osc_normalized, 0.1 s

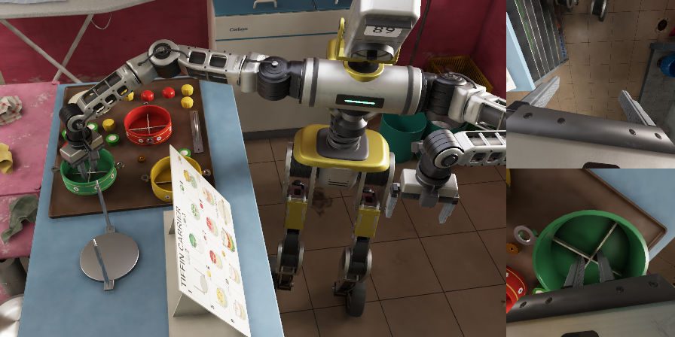R 180 -735 61, 1 0 -100, 85 -52 1, 24. L 379 137 265, 0 0 -100, 0 100 0, 110. Base. Camera 1161 -170 1189, -68 -6 -73, -12 99 3

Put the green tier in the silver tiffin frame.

[0.022, 0.009, 0.143, 0.000, 0.000, 0.000, 0.99, 0.000, 0.000, 0.000, 0.000, 0.000, 0.000, -1.00, 0.000, 0.000, 0.000]
